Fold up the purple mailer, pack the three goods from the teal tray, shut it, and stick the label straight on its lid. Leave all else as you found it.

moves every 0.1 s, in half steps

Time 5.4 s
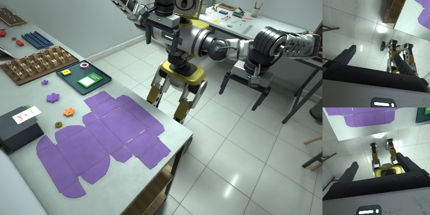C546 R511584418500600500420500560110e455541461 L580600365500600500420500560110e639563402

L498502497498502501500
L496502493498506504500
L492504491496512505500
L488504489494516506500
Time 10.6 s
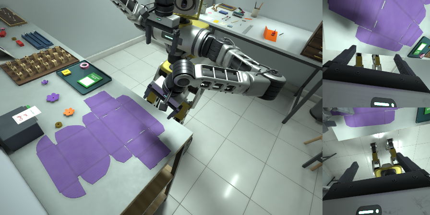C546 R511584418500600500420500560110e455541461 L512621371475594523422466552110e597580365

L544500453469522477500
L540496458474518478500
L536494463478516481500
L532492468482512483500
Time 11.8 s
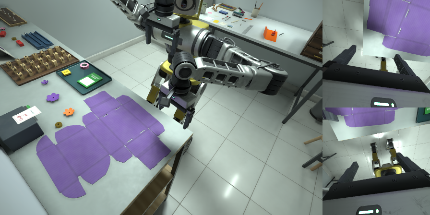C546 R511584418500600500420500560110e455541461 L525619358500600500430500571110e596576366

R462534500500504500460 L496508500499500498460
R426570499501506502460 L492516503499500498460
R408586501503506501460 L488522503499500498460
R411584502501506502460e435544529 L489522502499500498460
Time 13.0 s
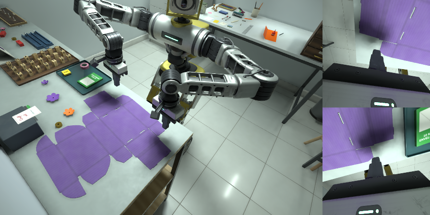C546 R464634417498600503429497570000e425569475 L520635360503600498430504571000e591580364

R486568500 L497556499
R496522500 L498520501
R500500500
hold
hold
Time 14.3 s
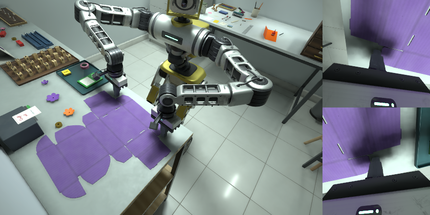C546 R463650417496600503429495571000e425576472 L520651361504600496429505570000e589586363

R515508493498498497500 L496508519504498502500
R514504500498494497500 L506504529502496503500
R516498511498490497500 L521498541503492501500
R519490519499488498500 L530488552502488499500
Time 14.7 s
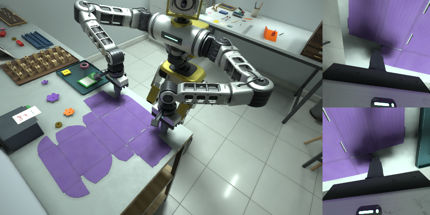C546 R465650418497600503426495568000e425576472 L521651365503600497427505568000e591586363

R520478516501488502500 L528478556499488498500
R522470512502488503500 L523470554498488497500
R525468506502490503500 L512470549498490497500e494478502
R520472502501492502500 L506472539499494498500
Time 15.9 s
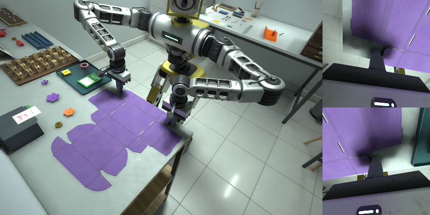C546 R466650424500600500420500560000e422577478 L530651376499600500420500560000e602587366

R516496488485500481500e488514529 L486496511515500519500
R514488489476500470500e480522558 L488486510523500528500
R512478490474500467500 L489476509525500532500
R517472489475500468500 L484474512525500532500
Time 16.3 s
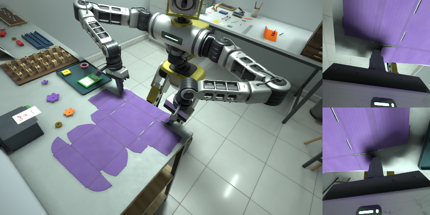C546 R468648422518598487422522559000e418581488 L528648377483598513422478558000e610588369

R521476484475500468500 L479478516525500532500
R524482482476498470500 L476482518524500530500
R528486480483498477500 L472486520518500524500
R528486477489500486500 L471486521511500517500
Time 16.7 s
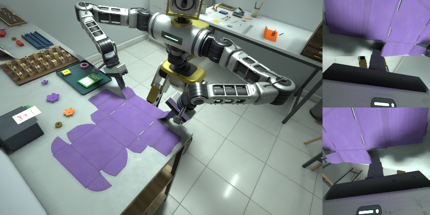C546 R473644419537589472429546553000e417585496 L524644381463589528429454553000e616591372

R532488475495500492500 L468488525
R533492474498500497500 L467492526
R535500473e509492454 L465500527e465494482
R537508472e511492453 L466508529e464494480
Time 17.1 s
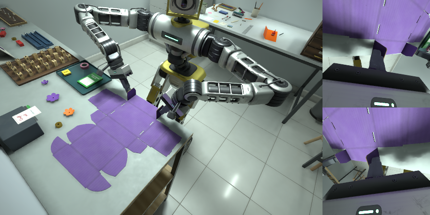C546 R480642414540587470431550552000e418585489 L516642386460587530431450552000e610590369

R533516474 L467516526
R532520475 L468520525
R525520480 L472520520
R521520484 L479520516
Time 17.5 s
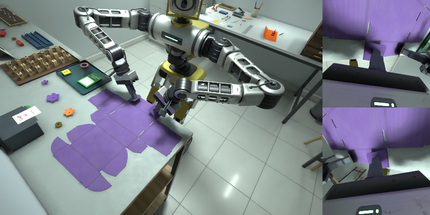C546 R487646408540587470431550552000e420586480 L510646391460587530431451552000e603591366

R516518488 L486518511
R512516493 L489516509
R506510494
R505508497 L496506505
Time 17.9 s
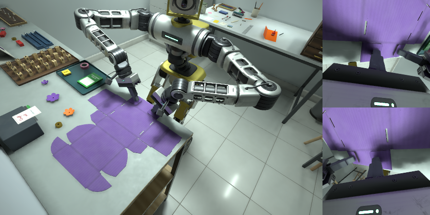C546 R488648407539587470430549552000e421586477 L508648392460587529430451552000e601591365

R497494502502500503500 L503494498500502496500
R486480511507500507500 L514480489495502492500
R470464524511500514500 L530464476490500488500
R458458534513500518500 L544458468487500482500
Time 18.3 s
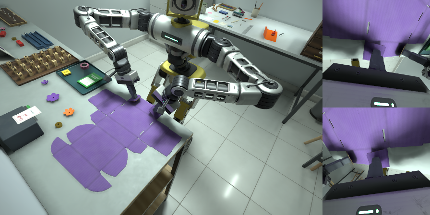C546 R485644410534590474428543554000e421583478 L511644390466590526428457554000e601589365

R447470540516500521500 L553470460484500479500
R440488536518500524500e499466517 L549488450481498477500e513476506
R429500493509502525500e505474497 L510500430479496485500e485480498
R419504443498504523500e509488477 L466504408478496495500
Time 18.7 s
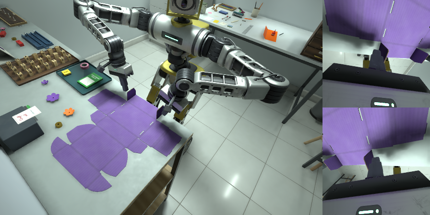C546 R473640414518597483422525558000e421576481 L519640379478597513422475558000e603584366

R413506418494506520500e512498466 L444506396477496501500
R413506415492506521500e514498463 L440504394476494503500
R413504415491506523500 L438504395476494503500
R415504414491506523500 L438504395476494503500
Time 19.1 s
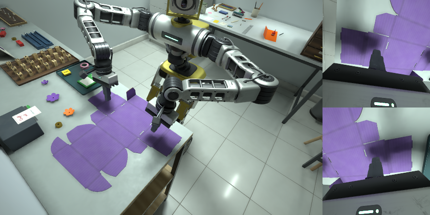C546 R457641399505597478422517560000e424576474 L509641359478597498420483558000e591583363

R413504415491506523500 L438504395476494503500
R413504415491506523500 L441502395476494503500
R414504412491506523500 L441502395476496503500
R415504414491504523500 L438504395476496503500
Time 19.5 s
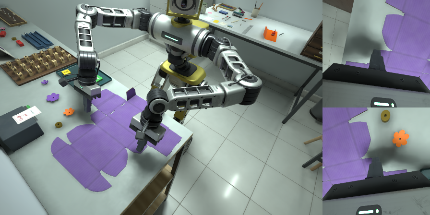C546 R439642381488595472422509563000e429578463 L497642337477595481418492557000e578584362

R415502414491504523500 L438504395474494504500
R416502416491506523500 L440502398476494503500
R426502424491506520500 L447502408479496504500
R434502433492504517500 L451502419481496503500
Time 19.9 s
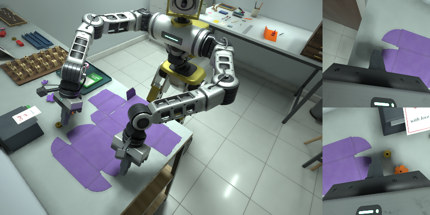C546 R419642361471590468425499566000e439584451 L483642313477590463416500554000e561587364

R446500444492502514500 L460502433483496503500
R468500468495502510500 L475500461489498502500
R490500488 L491500486
hold
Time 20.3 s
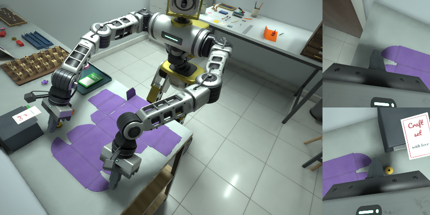C546 R412642354464587465426496567000e447588443 L478642304477587456415504553000e551589368

hold
hold
hold
R497522495497500502500 L496522498498498504500
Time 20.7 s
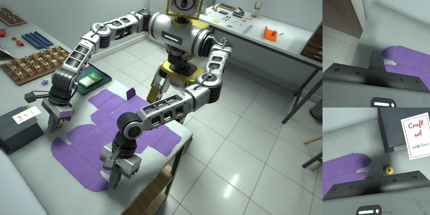C546 R412642354464586465426496567000e447588443 L478643304476586456415504553000e551589367

R494542490495498503500 L495542496494498506500
R498544489498498504500 L494544499
R503528493 L496528500
R507514496498500501500 L493512504
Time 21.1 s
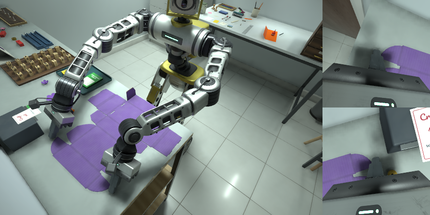C546 R411649352462584462425496567000e449593442 L477650304475585453415503552000e551593367

R508512495 L490510506
R512512493 L488510507
R514510491 L486508509
R512508493 L490504506
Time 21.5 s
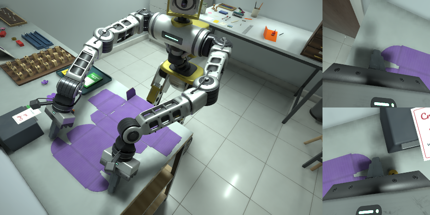C546 R412649352461584463426496567000e449593442 L476649304475585453414504551000e550593368

R510504494 L492502505
R510496494 L493494504
R510488494 L493486504500500500500
R510478494501500502500 L491476508498500497500
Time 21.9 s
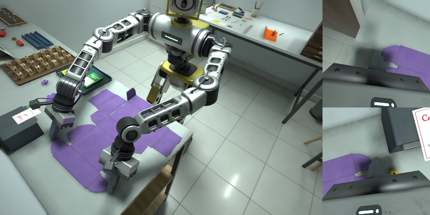C546 R412648351461585463426495567000e449592441 L476648304476585452414505551000e550592368

R512472493505500504500 L488470510497502495500
R517470489505498504500 L484470512497502495500
R517474489 L484474512
R506490498498498497500 L494488506502502503500
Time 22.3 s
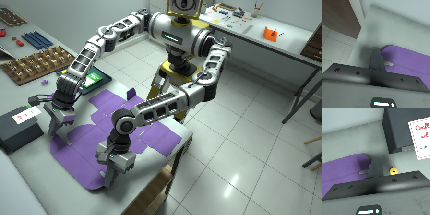C546 R414642350459584465426491567000e453590439 L474642305479584450414509551000e548589369

R491508508496498493500 L508506495505502508500
R481530512492500491500 L516530488506502510500
R484542512491500489500 L516542488506500510500
R494536506 L507536493504500507500
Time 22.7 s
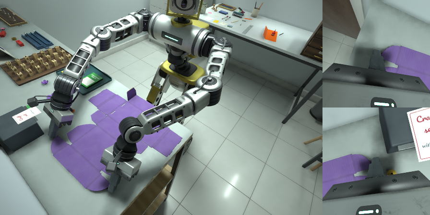C546 R411649352464585461425499566000e447591443 L477649303473585454414501552000e552592367

R502518499496500498500 L500520500502500503500
R509506492496500498500 L493506507503500505500
R512504490495500492500 L488502510505500508500
R514496489485500481500 L486494509513500518500
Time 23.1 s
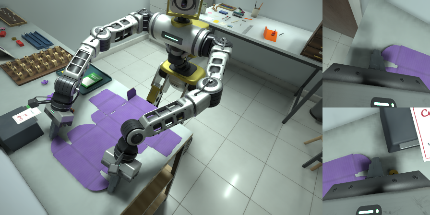C546 R412649352467585458426505567000e446592444 L476649304469584456414495551000e553594367

R512488493476498473500 L490484506521500529500
R515476490472498470500 L488476510522502536500
R519472488472500470500 L485474514520502535500
R523478483474500469500 L479480516520502532500
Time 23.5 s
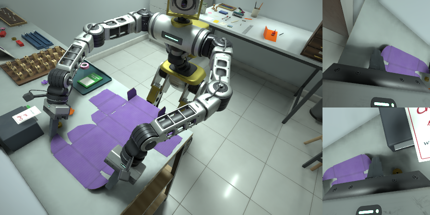C546 R414644350485580442430533563000e437592451 L474645306449580469419467549000e560595365

R526484481475498471500 L476484518519500530500
R528486480480498480500 L472486520515500524500
R528486480487500487500 L475486520511500517500
R530488476 L470488524
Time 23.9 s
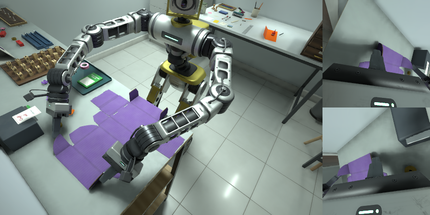C546 R420642346496574432435550558000e435595454 L469642310437574476426450545000e563598364

R533494474 L467494526
R535500473 L464500525e478492507
R535506473 L464504525e477492508
R535516473 L466512524
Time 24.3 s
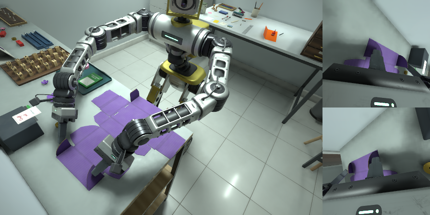C546 R427642340496574432435550558000e440594449 L461642315436574477426450545000e558597365

R533522477 L468522525
R526524481 L475526520
R519522485 L479520516
R514516489 L484516512
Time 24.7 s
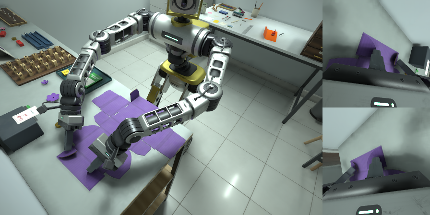C546 R433646337496574432435550558000e445597445 L456646319437574477426450545000e554598367

R511512491 L489514509
R508508495
R503502498 L498508504
R494492506504500502500 L505494497500500496500
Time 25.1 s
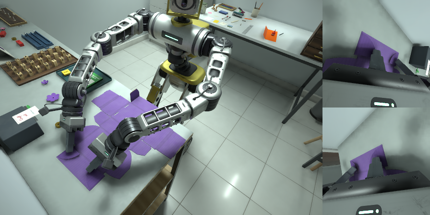C546 R434647336496574433435549558000e447598444 L455647320437574476426451545000e553599367

R482476513507500507500 L517480489496500490500
R466462524513500513500 L532464475490500485500
R458458531515500516500 L544460468488500481500
R448470538517500520500 L551472461485500476500
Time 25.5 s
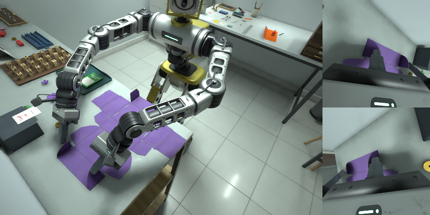C546 R428640340489578438431539561000e444592445 L461641315444578472421461547000e555593366

R446490546523500521500 L556488462485502472500
R468506558533496519500 L563504484491504463500
R492514569543494515500 L570514510498506456500
R506516577548492512500 L573518525501508452500
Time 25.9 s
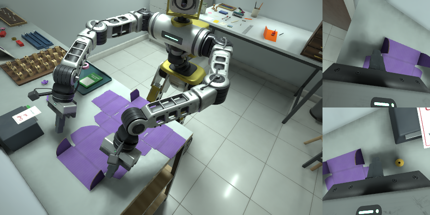C546 R421641354478589461425510565000e442587447 L476641313468589468416489553000e556588366

R505516572544492510500 L568516526502506454500
R506510546529496505500 L541510517502504470500
R502504518 L514502508501502487500
hold
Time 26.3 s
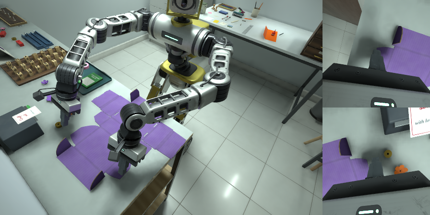C546 R421642362476594476423497564000e442585447 L484643316484594470416504555000e556586366

hold
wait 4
R502502499
hold
hold
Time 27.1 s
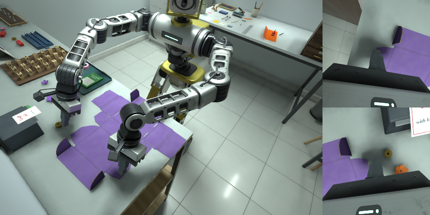C546 R421643362476594476423497564000e442585447 L484643316484594470416504555000e556586366

hold
R518506495503500498500 L516508492503502498500
R535514492505502497500 L529518486505504497500
R530524491505502497500 L525528487
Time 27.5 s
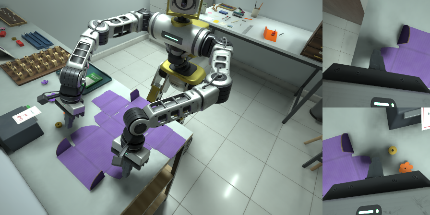C546 R426645361477595478424496565000e444586445 L488645314485595472417503556000e558587365

R511530495 L507532496502502499500
R502532499 L497530502
R503526498 L495524503
R507514496 L495514503
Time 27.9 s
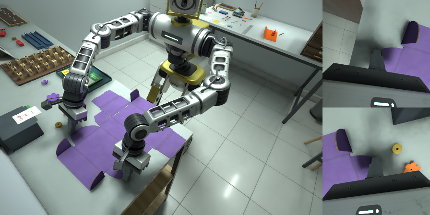C546 R427650361477595479424496565000e446589443 L487650314485595472418504557000e558590365

R508510495 L492508505
R511510491 L490508506
R512508490 L486506509
R507506493 L486504509
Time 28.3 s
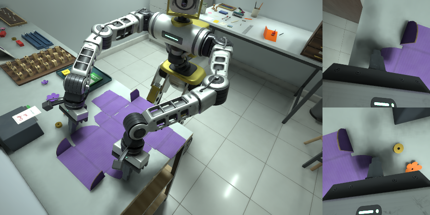C546 R427650360476595479424495565000e448589442 L487650315486595472417504556000e557590366

R501502497 L486500509
R494496499 L484494508
R491488501 L479486511501500502500
R494476499501498502500 L476474515499500498500
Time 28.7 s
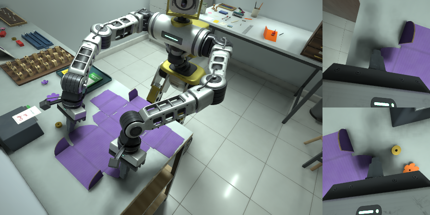C546 R425648360476595480424495565000e447589443 L484648316487595472417505556000e555589366

R498470497503498505500 L475468516498500497500
R505468492502498503500 L475470516498500497500
R507472493501498502500 L479474516499500498500
R500488500499498498500 L493486504501500502500
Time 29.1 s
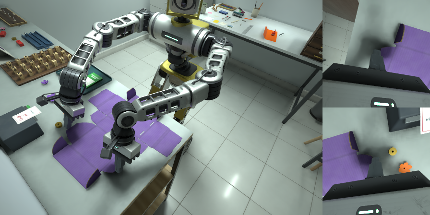C546 R425643360474595482424491564000e450586441 L481643318490595470417509555000e550586368

R489506509496500493500 L507506493504500507500
R481528512492500491500 L516530488506500510500
R483542511491500489500 L515542490507500512500
R493536507 L508534495
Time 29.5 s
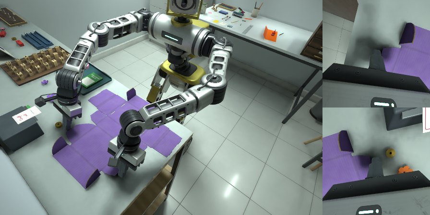C546 R422649362480595477423499564000e444588445 L484649316483595474417500555000e555589366

R500518500496500498500 L500520500502500503500
R508506495496500498500 L490506506502502503500
R511502491495500492500 L486500509507500507500
R512496490485500481500 L486492509515500519500
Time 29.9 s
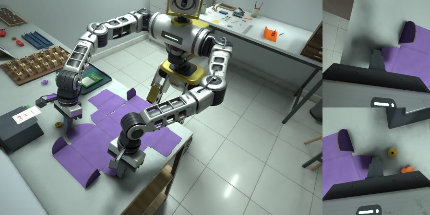C546 R423650361484595474423505564000e443589446 L482650317479595477417495556000e555591366

R511486491476500473500e465498534 L492484505521500529500
R514476491474500469500 L491476508523500533500
R515472490475498471500 L487476513522500531500
R518480487475498471500 L482480513520500532500
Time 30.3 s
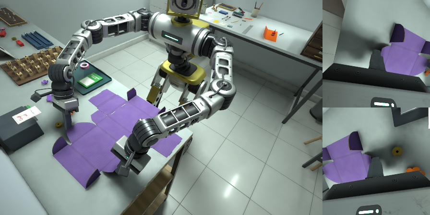C546 R426645360504590456427532560000e435590454 L480645319457590492421467552000e562593364

R520484483476500473500 L477484517519502530500
R526486481482500478500 L474486519517502523500
R527488478489500486500 L473490522511500514500
R530492476495500492500 L470490524
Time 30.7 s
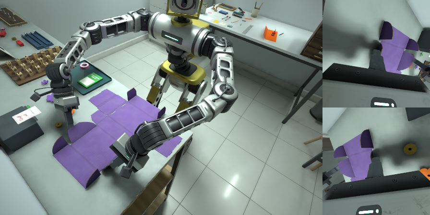C546 R431642355516583446433549556000e433593457 L475642323444583501428450548000e565596364

R533496474 L468494525502500503500
R535500473 L465500527
R535508473 L465508527500500500500
R532516475 L467516526
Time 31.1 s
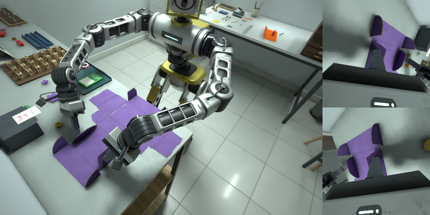C546 R438642350517583446434550556000e437593452 L467642328443582501428450548000e561596364

R530520476 L467522523
R525520480 L474522519
R521520484 L481520515
R514518489 L486516511
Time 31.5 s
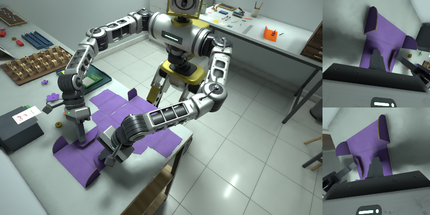C546 R443646347517582446434550556000e441595448 L463646331443582501428450548000e557598366

R514514491 L488514510
R507508496
R503504498 L498504501
R496492505503500505500 L506492494497500495500
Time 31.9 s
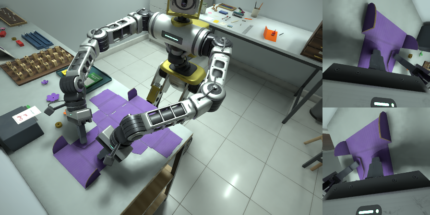C546 R444647346516583446434550556000e442596447 L461647332443582501428450548000e556598366

R484478512508500509500 L516476488494500490500
R467464523511500514500 L532462475489500486500
R456462532515500516500 L542462466487500482500
R449474539517500520500 L551474461485500476500
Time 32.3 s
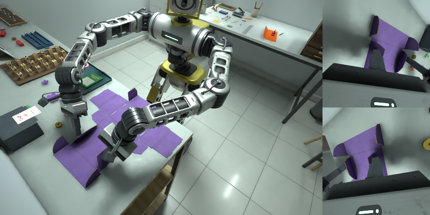C546 R437640351507588454429537560000e441590448 L469640327454588494423463552000e557592365

R449488546521500522500 L557488464486500474500
R476502567528496515500 L572502495492504469500e525468494
R509508589536494508500e475472528 L586510528501506464500e538472493
R525512603538492504500e473472532 L592512548506506461500
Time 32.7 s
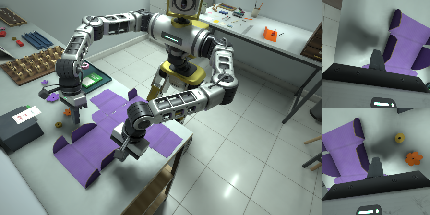C546 R433641364499596471424518563000e437585452 L482641327472596491419482555000e562586364

R526512604539492502500e477470531 L592512553507508462500
R526514604540492500500e482478528 L594514552509508461500
R526510597539492502500e487486520 L588512549508508464500
R518506562524496501500 L555506531506504475500
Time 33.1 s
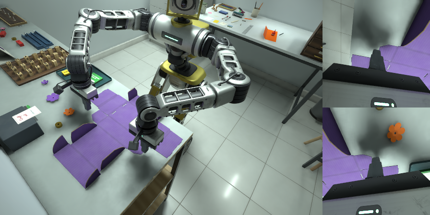C546 R438643387497600500420497560000e433580458 L503643339501600497420502560000e570583363

R507502522 L520502513
R499502503
R500502500
hold
hold
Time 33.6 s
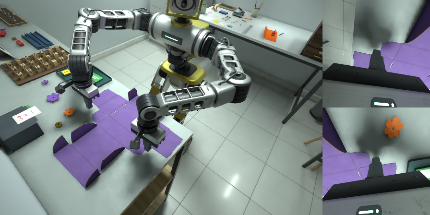C546 R439643388497600502420497560000e432579459 L504643339503600498420504560000e571583363

R508522502502502499500 L500522496500504500500
R514542503502504499500 L498542494500506500500
R512544500 L498544497
R506530498 L497528502499502503500
